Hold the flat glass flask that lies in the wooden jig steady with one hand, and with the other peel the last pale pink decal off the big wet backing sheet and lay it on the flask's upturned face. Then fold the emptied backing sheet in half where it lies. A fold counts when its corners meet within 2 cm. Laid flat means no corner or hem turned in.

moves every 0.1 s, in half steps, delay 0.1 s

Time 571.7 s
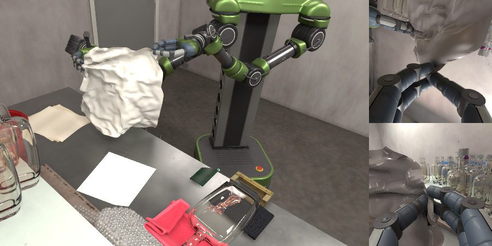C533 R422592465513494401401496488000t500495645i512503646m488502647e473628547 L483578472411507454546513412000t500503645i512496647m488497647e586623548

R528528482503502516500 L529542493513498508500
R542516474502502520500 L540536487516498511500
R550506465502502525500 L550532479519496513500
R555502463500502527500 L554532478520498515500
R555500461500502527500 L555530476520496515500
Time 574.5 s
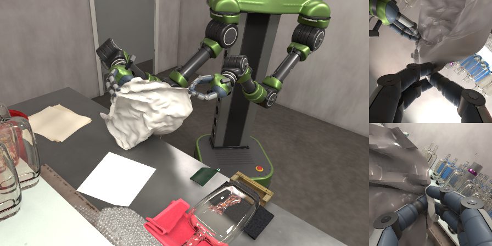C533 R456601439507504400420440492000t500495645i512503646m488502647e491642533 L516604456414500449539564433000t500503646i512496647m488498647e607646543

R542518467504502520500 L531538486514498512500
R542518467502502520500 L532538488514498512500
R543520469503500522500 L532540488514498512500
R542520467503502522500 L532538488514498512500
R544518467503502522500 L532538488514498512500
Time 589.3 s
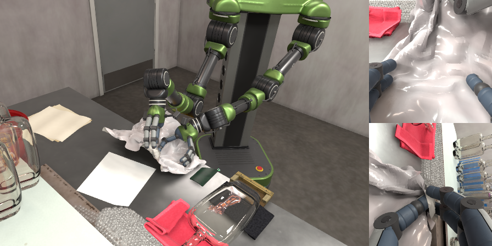C533 R484635420495535407481408466000t500496645i512503646m488502647e518654523 L500659436454534418415511552097t500558644i512447646m488440646e602631533

R485498520498498501500 L476504531499492498500t500484501i500508501m500514502
R485500518498496501500 L478502530500492500500t500483501i500510501m500516502
R490500514 L484502522t500488500i500508500m500513501
L492502515500496500500i500506500m500509500
Li500504499m500508499
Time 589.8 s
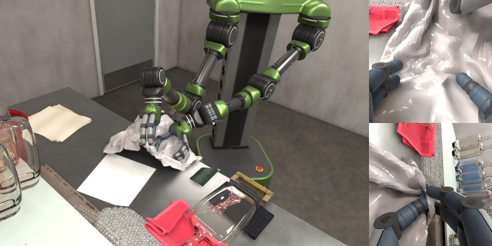C533 R481635423497534406482407467000t500496645i512503646m488502647e516655525 L496660440459534415412511547072t500543646i512456647m488451647e599631537

hold
hold
Li500501500m500505500
hold
hold
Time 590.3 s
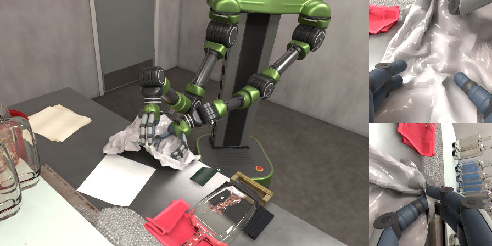C533 R481636423497534406482407467000t500496645i512503646m488502647e516655525 L495660441460534415412511546066t500541645i512460646m488455646e598631537

hold
Lm500504500
Lt500499500
hold
R501498502501502496500 L503498503i500499500
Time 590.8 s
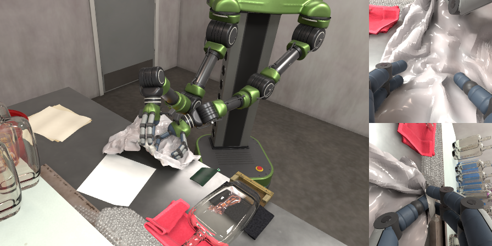C533 R481636423497534406482407467000t500496645i512503646m488502647e516655525 L495660441460534415412511546065t500541645i512461646m488456646e598631537

R503498501502506487500 L506486506500500500500t500505501i500494501m500498501
R503498501504510473500 L512472511498500501500t500516501i500484501m500488501
R504500501507514464500 L514460512494500502500t500521500i500479500m500482500
R504500501507514464500 L514454512t500518499
R504502501506510473500 L511464509495500504500
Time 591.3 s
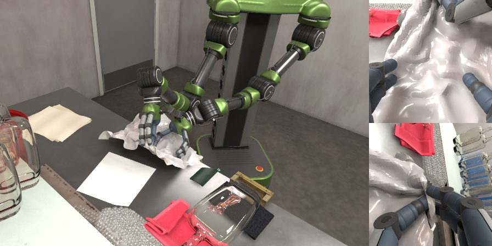C533 R481636423497537407467412466000t500496645i512503646m488502647e515654525 L496656442459533415412511546096t500557646i512444647m488443647e600634538

R504504499 L509476503
R504508499 L510488499i500498500
R504510501 L510492497499498503500
R504510501 L510490497
R503508501 L510490497
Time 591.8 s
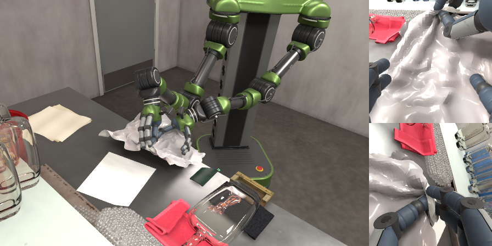C533 R481638423497539408458416466000t500496645i512503646m488502647e514653524 L498652442459530414412511546108t500563645i512438647m488439647e601637539

R503508501 L510490497499500503500
R503508501 L509494495
R503506501 L504506492
R503504501 L498516488
R503502501 L493526484
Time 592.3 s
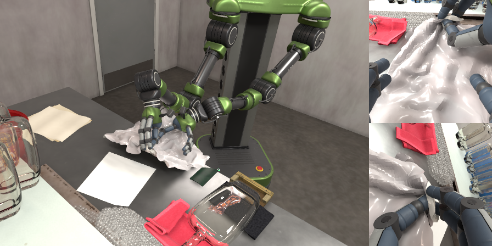C533 R481640423497539408458416466000t500496645i512503646m488502647e515654525 L499652441459530414411510545108t500563645i512438647m488439647e602638539

R503502501 L493530484
L496528487t500499500
L499526492t500499500
L501524496
L499520498
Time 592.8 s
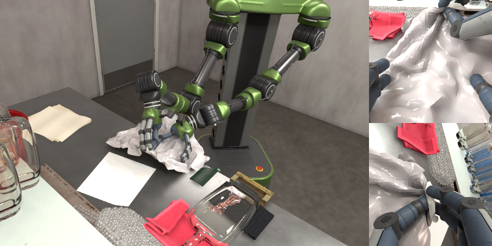C533 R482640422497539408458416466000t500496645i512503646m488502647e515655525 L498658437459529414411510545108t500563645i512438647m488438647e600632536

L501516502
hold
R501498502
hold
L503504503
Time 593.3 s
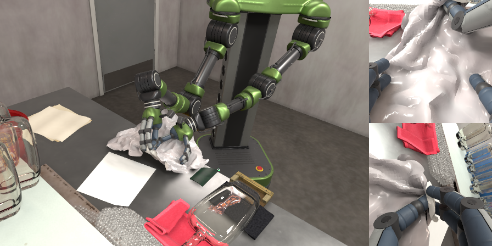C533 R482640423497539408458416466000t500496645i512503646m488502647e515655525 L497659437459529414411509545107t500563645i512438647m488438647e599630535

hold
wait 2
L505498503504500507500t500501500
L505494503507500515500
L507488502511500522500
L508488504511502522500
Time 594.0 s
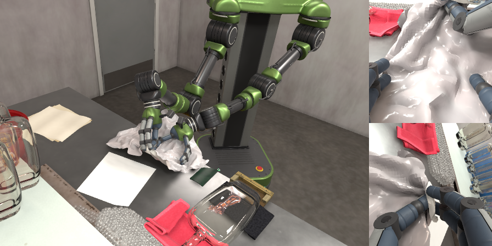C533 R482640423497539408458416466000t500496645i512503646m488502647e515655525 L497659437458529414411506546108t500563645i512438647m488438647e600630535

L510492505509510516500
L511496509505516509500
L513500513501522504500
L511502513500522500500m500499500
L508504512496518495500
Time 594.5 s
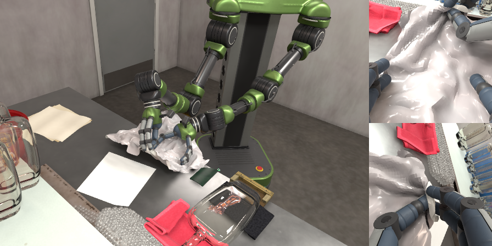C533 R482640423497539408458416466000t500496645i512503646m488502647e515655525 L498658437451529418413496550108t500563645i512438647m488438647e603633534

L505508509492510488500
L502512508488506483500
L500512506487500481500
R507498502498494501500 L501510510491494486500
R513498502496488499500 L502506514498484492500
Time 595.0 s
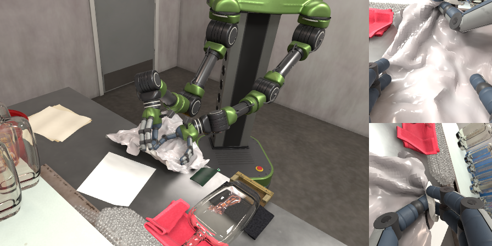C533 R482640423497539408458416466000t500496645i512503646m488502647e515655525 L499659438446529421419506558108t500563645i512438647m488438647e604634534

R520498502496482499500 L506504517499478496500m500499500
R520498504496480499500 L504504520499476498500
R522498503496480499500 L504504520499476498500
R520498502494480500500 L504504520500476500500
R521498501494480500500 L506504517499474498500
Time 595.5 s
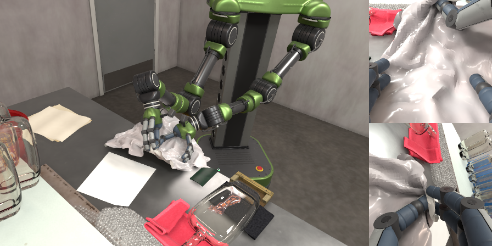C533 R485640423507537407462415464000t500496645i512503646m488502647e515655526 L499660441458529414412509547108t500563646i512438647m488437647e603637539

R520498502494480500500 L504504518499474498500
R520498502496480499500 L506504517499474498500
R520498502496482499500 L504502518499476498500
R515498501496486499500 L502502514499482498500
hold
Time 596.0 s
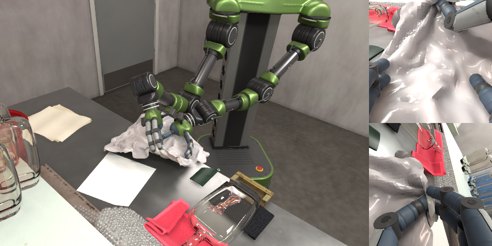C533 R489640423520533408467414462000t500496645i512503646m488502647e514654526 L500660443473529408405509531108t500563645i512438647m488437647e600639543

L502502508m500501500
hold
R503496501500500500500
hold
hold
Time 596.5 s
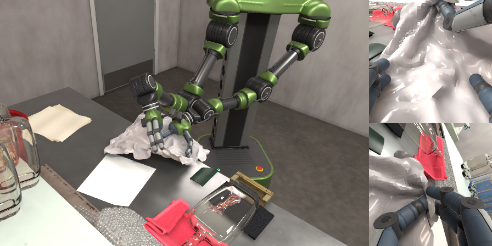C533 R490640423523532408468413462000t500496645i512503646m488502647e514654526 L501660444477529407404509526108t500563646i512438647m488438647e599638544

hold
hold
R500498500
hold
hold
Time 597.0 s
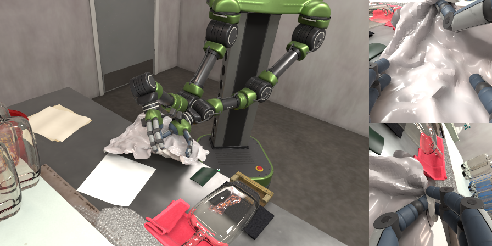C533 R490640423523532408468414461000t500496645i512503646m488502647e514654526 L501660444477529407404509526108t500563646i512438647m488438647e599638544

L501498504499500490500
L499492504496500480500t500502500
L497488505494500470500
L498486507493500466500
L497484505493498465500
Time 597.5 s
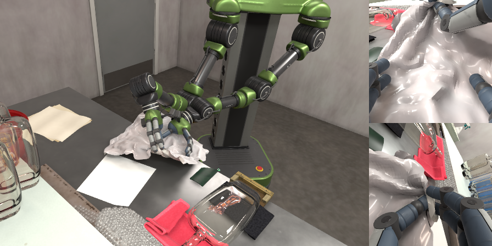C533 R490640423523532408468413461000t500496645i512503646m488502647e514654526 L500658444480528406405517526108t500563646i512438647m488438647e598637544

L497486505493500466500
L498492501494510477500t500501499
L502500493498522488500
L504504486501530496500
L504506486503534501500
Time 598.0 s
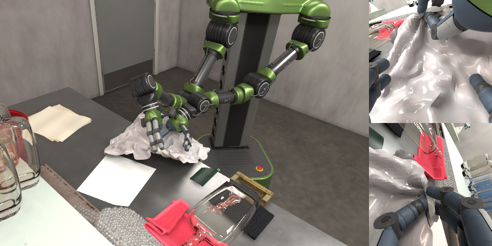C533 R490640423523532408468413462000t500496645i512503646m488502647e514654526 L499655444481528406410534528108t500563645i512438647m488438647e595633543

R503500501 L505510490505526509500
R501502502 L504514494507516516500
R501504502 L506516498511506522500
R501506502 L506518500512504523500
R501506502 L506518500512502523500
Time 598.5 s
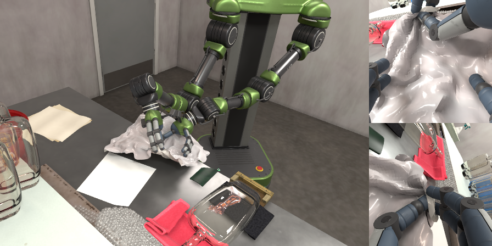C533 R490641423523532408468413462000t500496645i512503646m488502647e514654526 L499657441465529411413525543107t500562645i512438647m488438647e600636540

R503506501 L506518500512502523500t500503500
hold
L505510503505500509500
hold
L503506503
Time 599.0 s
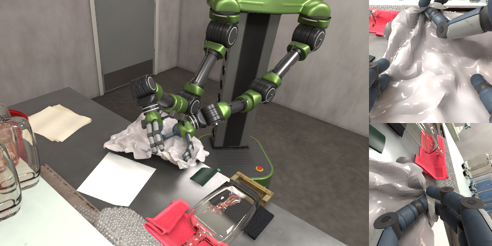C533 R490642423523532408468413462000t500496645i512503646m488502647e514655526 L500659441460529413411511545110t500564645i512438647m488437646e602638539

R501498502
Lt500499500
hold
hold
Lt500499500
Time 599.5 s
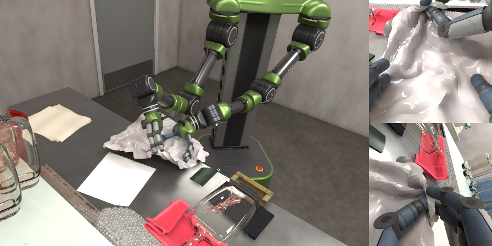C533 R490642423523532408468413462000t500496645i512503646m488502647e514655526 L500659441460529413411509545110t500564645i512438647m488438646e603638539

hold
Lt500499500
Lm500501500
hold
Lt500498501
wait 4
Lt500498500
Lm500500501
hold
R499494504496494495500 L500502500
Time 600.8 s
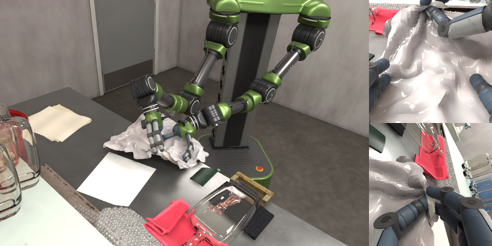C533 R490642423523532408468413462000t500496645i512503646m488502647e514655526 L500660441460529413411509545108t500563645i512438647m488438647e603638539

R498490507491488490500 L497502499
R497488509487484487500 L496502495m500501500
R497488509485482486500 L494502494
R495486510484480484500 L496502493
R495486510484480484500 L496504493
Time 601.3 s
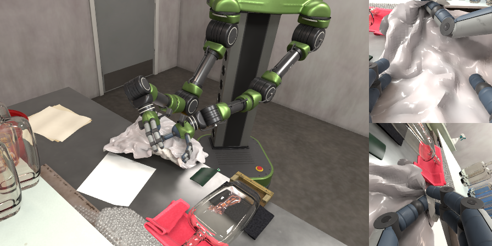C533 R490640424533524409465413464000t500496645i512503646m488502647e512654527 L499660440460529413411509545107t500562645i512438647m488439647e602636538

R495486510484480484500 L496502493m500500499
R497486509482480485500 L496502493
R504484518483484487500 Lm500499499
R511482528484488489500
R517480539484492489500 Lt500501500m500498500
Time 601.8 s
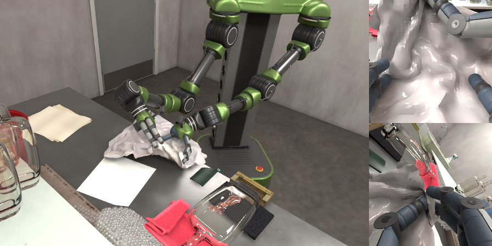C533 R489638426547510412460414469000t500496645i512503646m488502647e508653528 L498660438460529413411509545106t500561646i512438647m488439646e600632536

R520478542483492493500 Lt500502500
R520480542483494506500
R520482542482496523500 L501504504m500498500
R520484542484498535500 L501504504t500503500
R521486539484498541500 Lm500497500
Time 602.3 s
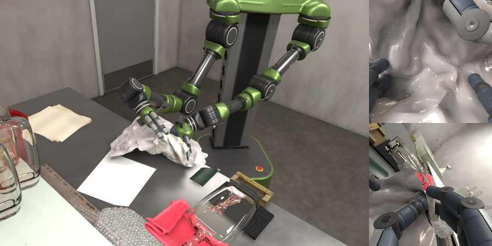C533 R493634434550502413464409477000t500496645i512503646m488502647e510657534 L498659438460529413411509544105t500561646i512437647m488439647e600632536

R516490530489498531500 Lt500504499i500501500m500497499
R510492518494498519500 Lt500504499
Lm500496499
R503496503499500503500 Lt500505499
hold
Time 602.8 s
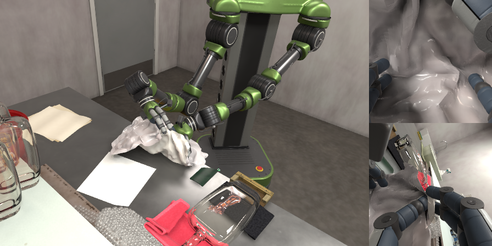C533 R495633438550505414480404482000t500496645i512502646m488502647e513660536 L498659438460529413411509544106t500562646i512438647m488439647e600632536

Lm500496499
Lt500505498
hold
hold
hold
Lm500499500
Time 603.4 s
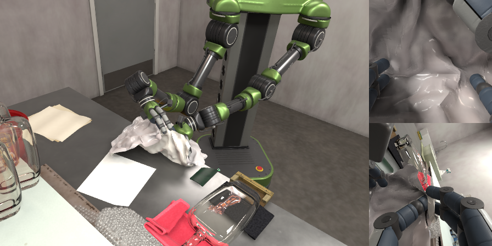C533 R495633438550505414480404483000t500496645i512502646m488502647e513660536 L498659438460529413411509544109t500563645i512438647m488437646e600632536

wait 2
R504494507496500506500 Lm500499500
R507490515493498511500 Lm500500501
R511486522490498516500
R512482523489498518500 Lt500503500
Lm500499499
R508488510494500508500 Lm500499499
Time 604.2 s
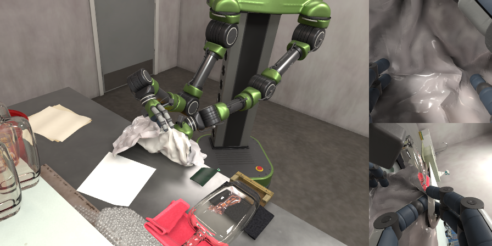C533 R496632441550505414487402486000t500496645i512502646m488502647e514662538 L497659438460529413411509544108t500563645i512438647m488438647e600632536

hold
R503494503
hold
Lm500498499
hold
Lt500503499
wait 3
R505504509494498508500
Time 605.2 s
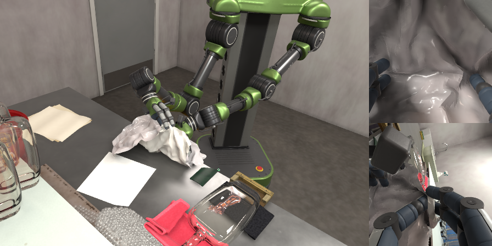C533 R497631442550505414491401488000t500496645i512502646m488502647e514662539 L497659438460529413411509544108t500563646i512438647m488438646e600632536

R509510516490498514500 L502506506m500498500
R510512518490498516500 L506500513
L509490520
L513484527
L516478529m500500501
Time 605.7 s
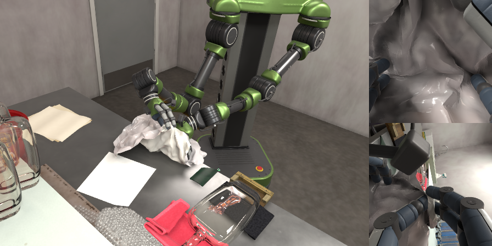C533 R498633444551505414498400493000t500496645i512502646m488502647e517664541 L498659439460529413411509545111t500565645i512438647m488437646e600634537

R501500504500502500500 L525474532t500499500m500501500
R504500505500504500500 L537474536t500498501
R504500505 L545472540t500497501
R504502505500504500500 L549472541
R504502505500504500500 L551474540t500499500
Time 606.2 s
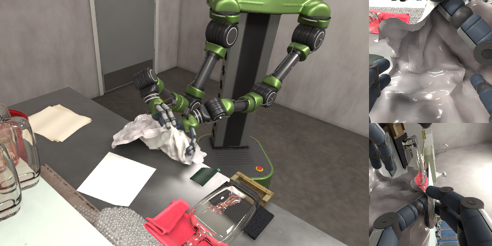C533 R498633444549505413498400493000t500496645i512502646m488502647e517665542 L504654446460530413411510545109t500564646i512438647m488438646e606644543

R502502506500504500500 L548476537
L534482527
hold
hold
R503500501 L503498503
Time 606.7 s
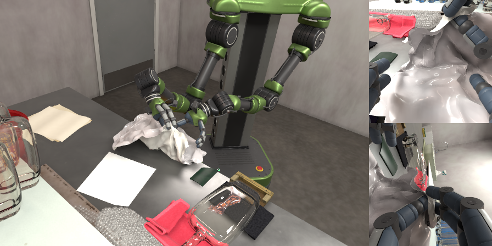C533 R498633445547505412498400493000t500496645i512502646m488502647e518666542 L511651451460530413411510545108t500563646i512438647m488438646e612653548

hold
hold
hold
hold
L498498501
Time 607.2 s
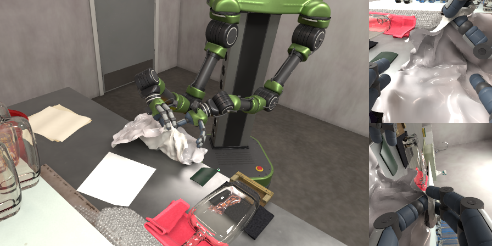C533 R499634445547505412498400493000t500496645i512502646m488502647e518666543 L511651451460530413411510545108t500563646i512438647m488438646e612653548

hold
hold
hold
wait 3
L509494503497508490500t500498500i500502500m500502500
L518490503492516482500t500490500i500510500m500511500
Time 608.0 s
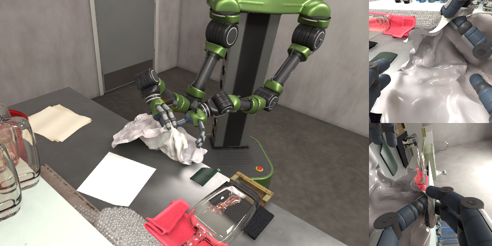C533 R498634445547505412498400493000t500496645i512502646m488502647e518666543 L511651451460530413411510545108t500563646i512438647m488438646e612653548

L526488502489522474500t500488500i500512500m500513500
L528488501488524470500t500488500i500512500m500512500
L525486500488524470500t500488500i500512500m500512500
L523486501489524468500t500488500i500512500m500512500
L525484500489522468500t500488500i500512500m500512500
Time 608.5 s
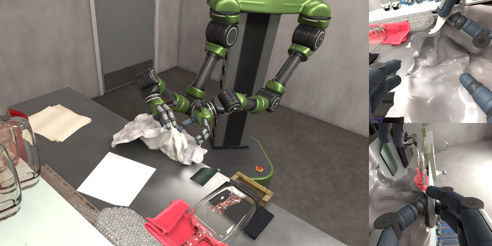C533 R499634445547505412498400493000t500496645i512502646m488502647e518666543 L515649451453531418422529556075t500547646i512454647m488454646e614653546

L525486500489522468500t500488500i500512500m500512500
L520482498488524468500t500488500i500512500m500512500
L515478493487526466500t500497500i500503500m500503500
L511474490486526464500t500490498i500508499m500508499
L509476489488526464500t500498500i500501500m500501500
